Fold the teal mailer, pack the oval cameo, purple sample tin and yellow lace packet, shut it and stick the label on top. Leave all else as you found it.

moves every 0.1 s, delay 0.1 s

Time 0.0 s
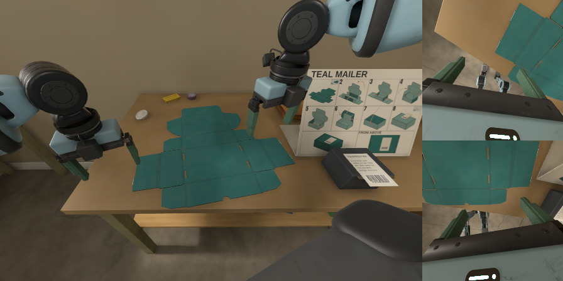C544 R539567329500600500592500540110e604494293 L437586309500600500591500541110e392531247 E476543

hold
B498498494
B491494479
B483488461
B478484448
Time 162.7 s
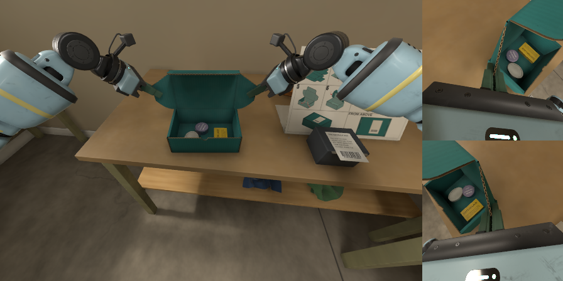C548 R531571363447573543559495581002e611546283 L458573363552573545561505421002e388557278 E500548

R491500492499527501500 L509501493499472499500
R490500494499527502500 L510501494499472499500
R489500495500528502500 L510501495500472499500
R488500496500528501500e475493515 L511501496500472498500
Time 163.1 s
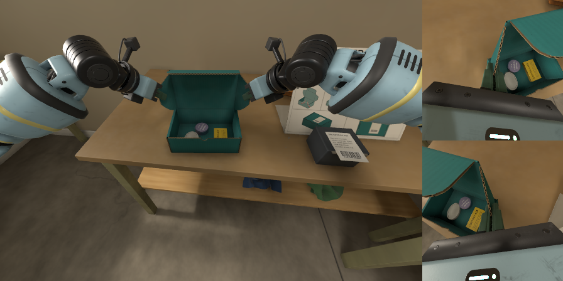C548 R527572359467572561587497550002e609543284 L462573359530572562589503454002e389557279 E500548

R488500497499527501500e470491516 L511501497500472498500
R488500498499527502500 L512500498499473499500
R489501498500526502500 L512501499501474499500
R492506494509517501500 L508507495510483498500
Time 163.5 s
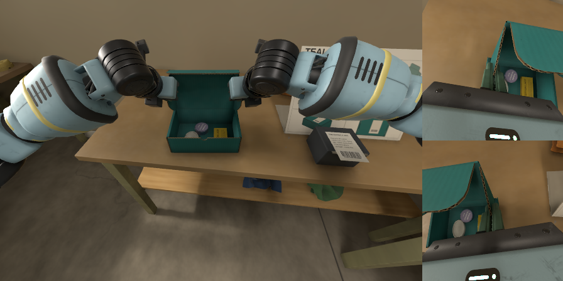C548 R522571358494572570600499509002e597541290 L467573358503572570600501494002e401557286 E500548

R497512488520506501500 L502512488520494499500e492515493
R500516484525500500500 L500516485525500501500
R501517485525500500500e508522496 L499517486526500501500
R500518488525500500500e503524497 L499518489526500500500
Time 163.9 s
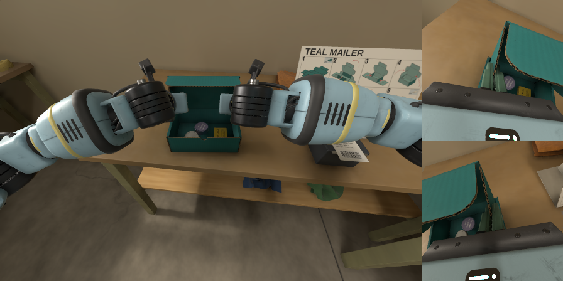C548 R521576352504547588600502495002e595549291 L469578353493548587600497509002e400566283 E500548

R500518490524499500500e498523498 L499518491525500501500
R502512493515495498500 L497512494516504504500
R504505497505491494500 L495505498506508507518
R504501499500493495500 L496500500500507506500
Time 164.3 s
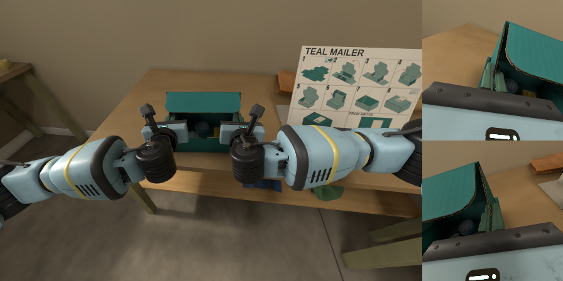C548 R521582349501520598600502499002e596554290 L469583349496521598600497505002e396572279 E500548

L498499498499503503500
L497496482493500501500
L494491465486499500504e491487499
L486484466482502501500
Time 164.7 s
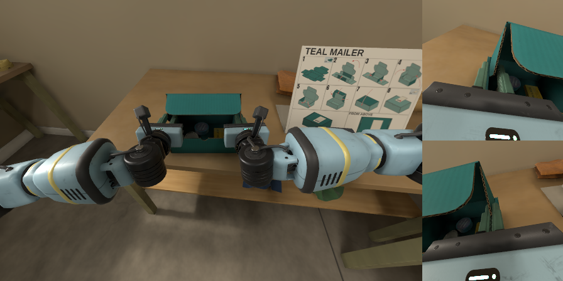C548 R522582348496520598600498505002e599553288 L468583346501525597600502498020e392570276 E500548

L477478477482507504507
L472474489482513507500
L472471499482517509512
L481467505482521512500
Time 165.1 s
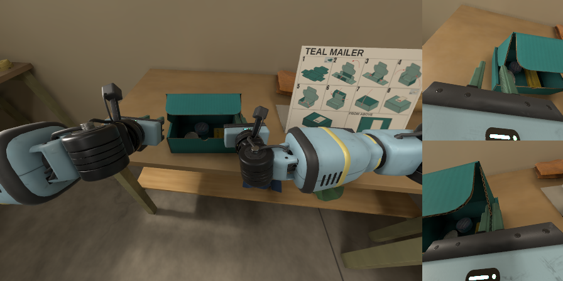C548 R522582348496520598600498505002e599553288 L459574335508549587599506487031e380558271 E500548

L491465508482524514512
L500465510481526515500
L506467510481527515508
L516474509483527513500e529472526
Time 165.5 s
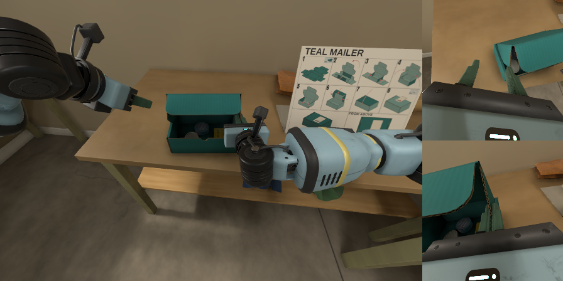C548 R522582348496520598600498505002e599553289 L454559338522573565586516452055e376542269 E500548

L527484508485526511504e536478529
L539496508487524509500e543485531
L547505509488523507504
L551507509489522506500
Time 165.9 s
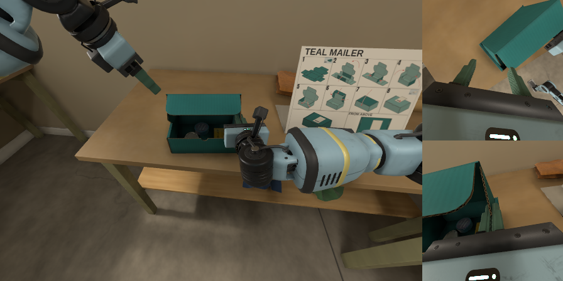C548 R522582348496520598600498505002e599553289 L464551342528589535558513420067e392533282 E500548

L553508509489521506504
L550508508489520506500
L547508508490519505504
L538506507492515504500
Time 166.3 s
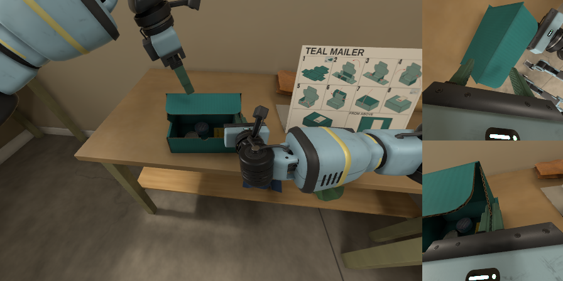C548 R522582348496520598600498505002e599553288 L487554346527596510529501404075e418530293 E500548

L528505505495511503500
L520503505496508502500
L519503505496508502500
L520503504496508502500
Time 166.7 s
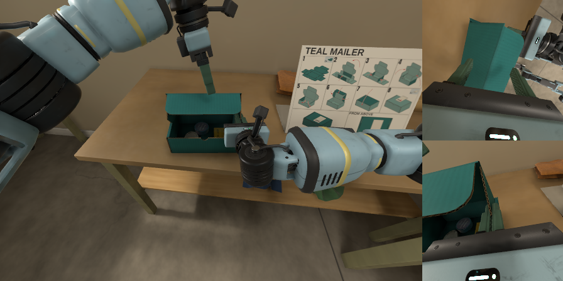C548 R522582348496520598600498505002e599553288 L500556349523597495510492401079e441527295 E500548

L516503503497506501500
L507501501
hold
L499500501500500500500
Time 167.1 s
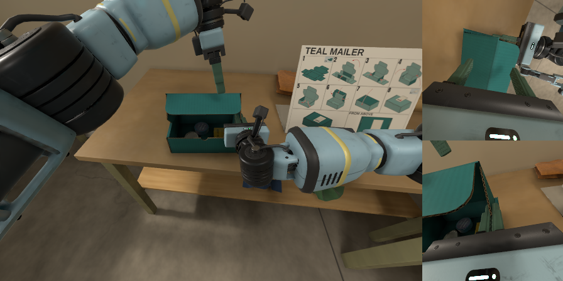C548 R522582348496520598600498505002e599553288 L506557349521597489501488401079e457525292 E500548

hold
hold
hold
L502512497
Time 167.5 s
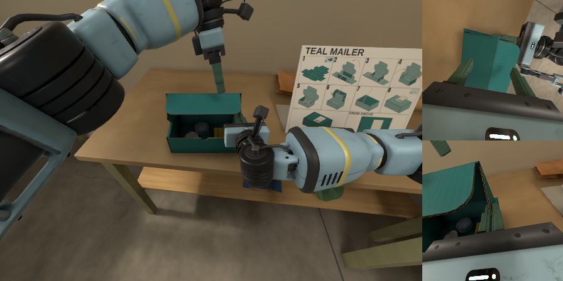C548 R522582348496520598600498505002e599553288 L506557350521597488501488401079e458524292 E500548

R500500500499500500520 L504524494499500500495
R499500500499499500500 L504530494498499500500e484517506
L504526494
R500499498500499499500 L503517495
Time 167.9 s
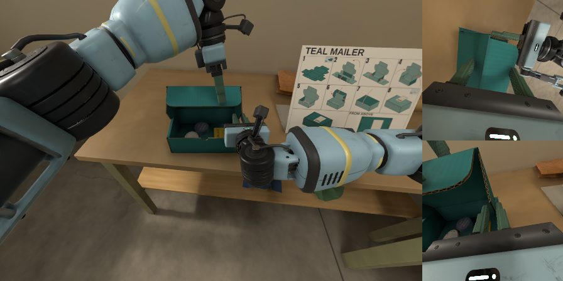C548 R522582348495521598600498505022e600553288 L508565348521597487501487401074e452530294 E500548

R500500495 L501507498499500500500
R501497485 L500502500499500500497
R501494474e504500498 L500501500500500500509
R501493470e503498499 L500501500500500500500
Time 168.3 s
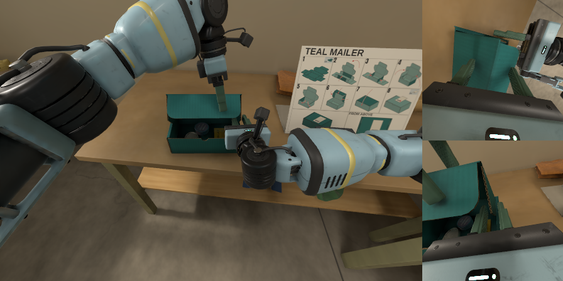C548 R522582345494521598600497506022e600553288 L508570347521597487502486401071e450533295 E500548

R503494473498499501500e505498497
R511499487487495503500e525487488
R519503501474490506500e542476476
R522503506470488507500e545474470
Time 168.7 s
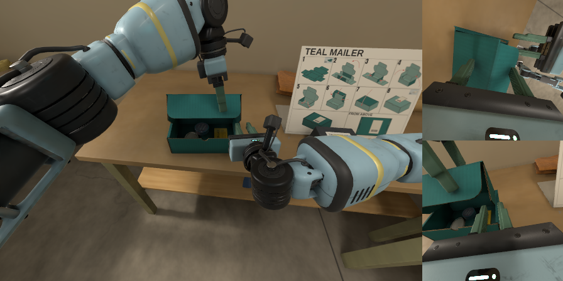C548 R524580335491529595600500510022e606551285 L509570347521597487502486401074e450533295 E500548

R520502504471488507478e537476471
R511505508472489509500e521480481
R498509514473491510500e504490496
R490512518472492511500e493505507
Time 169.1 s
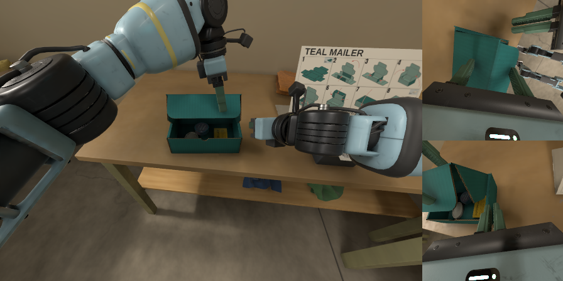C548 R532582338471564571596517523000e621541275 L508570347521597487502486401074e450533295 E500548

R487513518471492511500e484521514
R487513517471492511500e477528518
R489512511480494508500e480522514
R493512504491497504500e491510506
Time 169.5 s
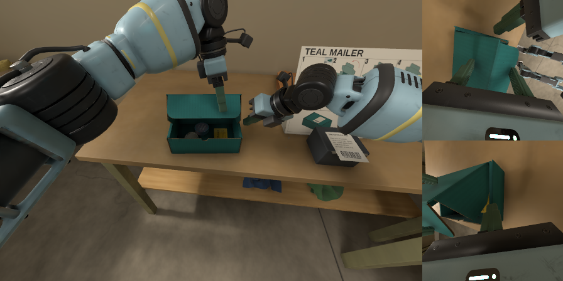C548 R527587346453581535588542522000e615547280 L508570347521597487502486401073e450533295 E500548

R497511500e498505501
R498511499
R498508499
hold
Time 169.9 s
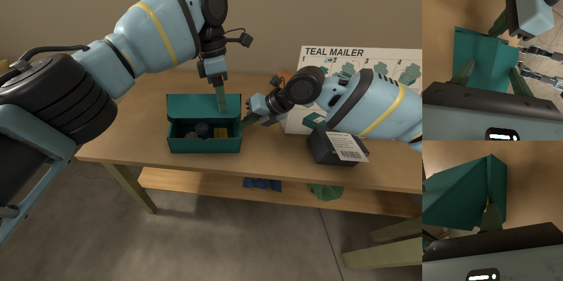C548 R525591347449581528586547520000e612551282 L508570347521597487502486401074e450533295 E500548

hold
L500500503507500500505
L500499506514500500497
L499501506517500500500
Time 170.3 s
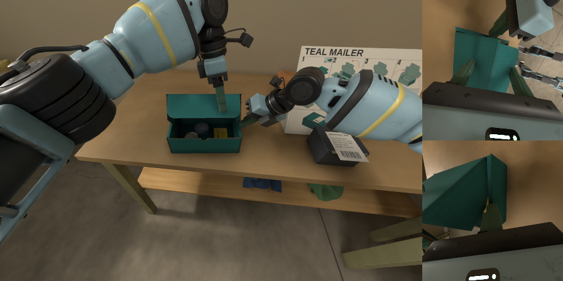C548 R525591347449581528586547521000e612551281 L508570347521598494502493400079e445533296 E500548

L500505505517500500490
L500508503517500500500
L500509501517500500490
L499510499517500500492
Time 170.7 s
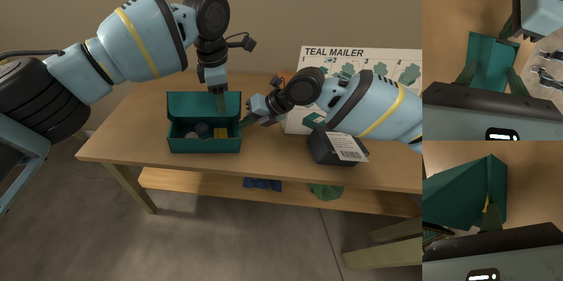C548 R525591347449581528586547521000e612551282 L509571349520597516502516401063e437535296 E500548

L499511498516500500493e480503499
L500513497516500501490e482502498
L500513495516500501500
L500515494514500500500
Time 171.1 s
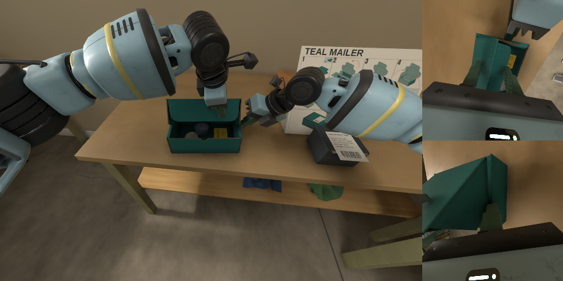C548 R525591347449581528586547521000e612551282 L509576347520588543501543410046e426536296 E500548

L500515494511500500500
L500516495509500500500
L500516495508500500505
L500516495505500500500
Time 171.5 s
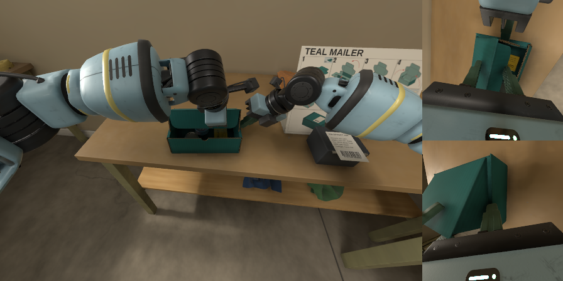C548 R525591347449581528586547521000e612551282 L509581344520579557501558419046e422540295 E500548

L499515495502499501510
L499511495495497504500
L499508495488496506506
L500505494484497504500
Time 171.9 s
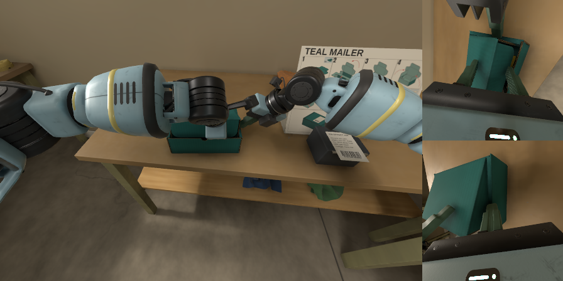C548 R525591347449581528586547521000e612551282 L509586341517579559501559420059e423542295 E500548

L500504494483499501504
L500503494483500500500e508498501
R501505500 L500504494483500500503e508499501
R509496500 L500504494482500500500e509502501
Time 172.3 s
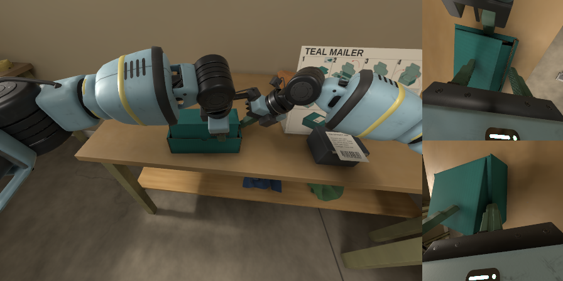C548 R525591347449581528586547521000e612551281 L509587338513591539501539408070e428541296 E500548

R519486500 L500505494482501500500e509504501
R524476500 L501505495483500500500
R522476499500501500500 L501506495484500500500
R513485499 L501508497488500500500
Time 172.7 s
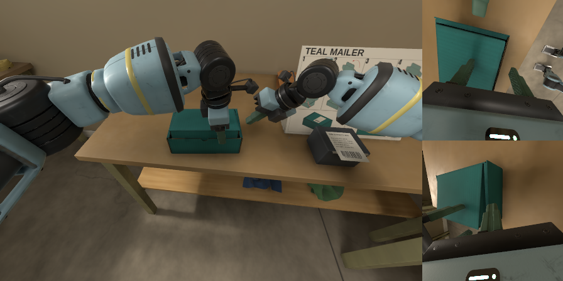C548 R531585346449582528586547520000e616548279 L509589336513598515501515401073e432542296 E500548

R504496500 L500510499493500500500
R500500500 L500510499496500500500
L500509500496500500500
L500507500
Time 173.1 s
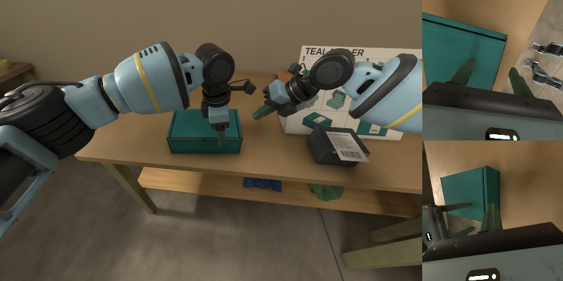C548 R535581346449582528586547520000e618547277 L509592335513599503501502400073e435544296 E500548

hold
hold
R519503491507492494512 L500491500
R538505481515485488500 L500479500
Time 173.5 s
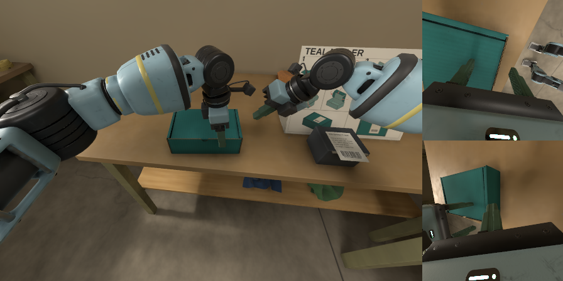C548 R535581346449582528586547520000e618547277 L509593335513599501501501400073e435545296 E500548

R545504477518482486500e534497464 L501471499
R544504477517482485504e531495463 L501473499
R544504478517482485500e529496460 L499483500
R543505477516482486506
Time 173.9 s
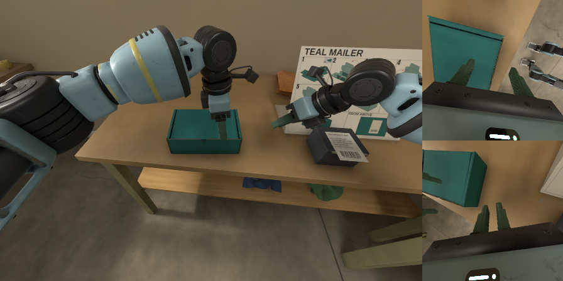C548 R552583338458583537584521550016e631546264 L509583335513599500501500400073e436540296 E500548

R543504477516482486500
R544504478517482485505
R543504478517482485500
R543504478517482486505
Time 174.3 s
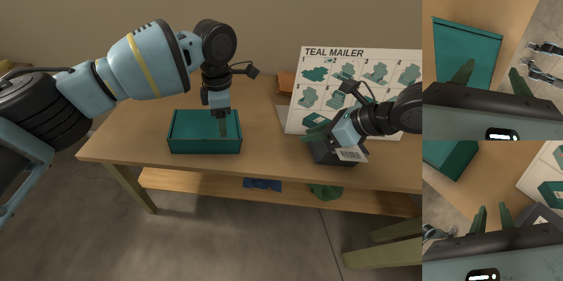C548 R574585327464580549566484574027e644545237 L509581335513599500501500400073e436539296 E500548

R543504477517483486500
R543504477517483485506
R543503477517482485500
R542503478516482486505e500493447
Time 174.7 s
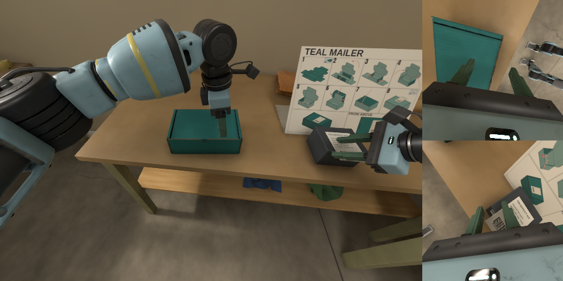C548 R590587318466574558542456579038e647543219 L509581335513599500501500400073e436539296 E500548

R539503479515483487500
R535502481515485487500
R526502486511489490500e495500474
R512501494505494495500e498504487
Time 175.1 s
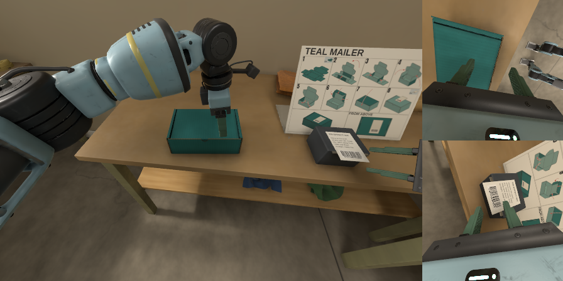C548 R607588309464566566512433573043e646539198 L509581335513599500501500400073e436539296 E500548

hold
hold
R500500500
hold
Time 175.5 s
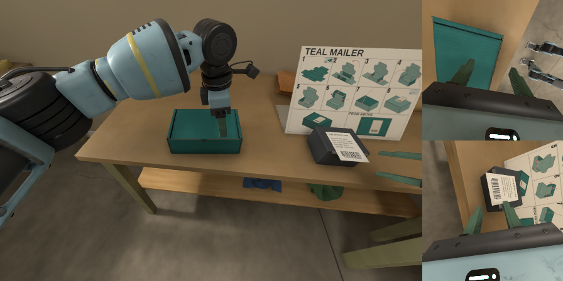C548 R610588307463564568505429570043e646540195 L509581335513599500501500400073e436539296 E500548

R496503501
R489508502
R485509506499500501500
R487505513
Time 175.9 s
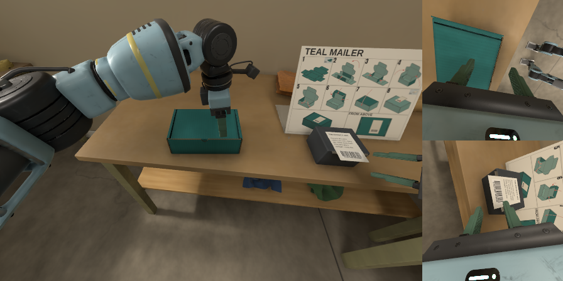C548 R607591308463564567506429571043e646540198 L509581335513599500501500400073e436539296 E500548

R489501517
R490500518
R493499514500500500497
R497498507
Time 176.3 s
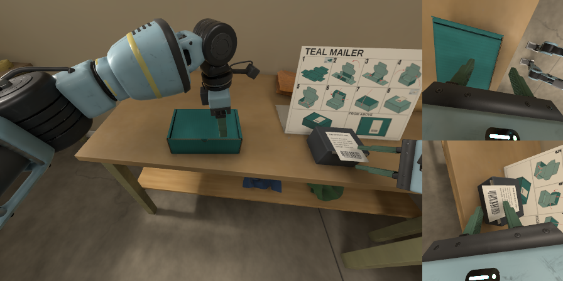C548 R603591315463564567506430571043e647541205 L509581335513599500501500400073e436539296 E500548

R500496502
R500495501500500500497
R500496501
R500496502500500500497
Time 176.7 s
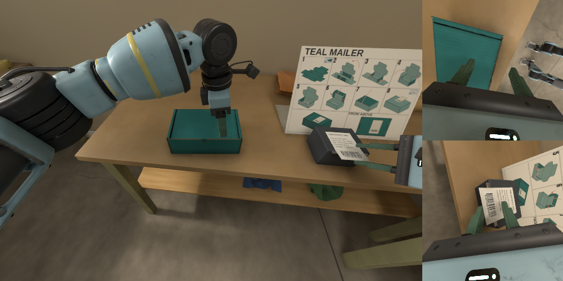C548 R602589316463565567506430571037e647541207 L509581335513599500501500400073e436539296 E500548

hold
R500499502501500500497
hold
R500501502500500500497
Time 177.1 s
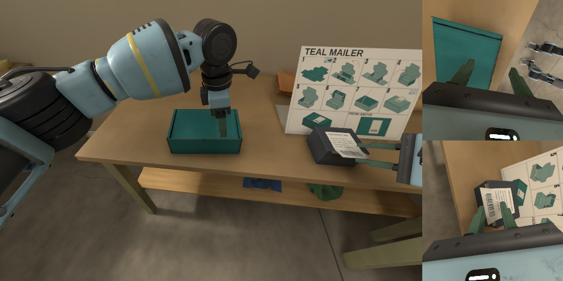C548 R602588316463564567506429571032e647541207 L509581335513599500501500400073e436539296 E500548

hold
R500501502500500500497
hold
R500501502501500500497
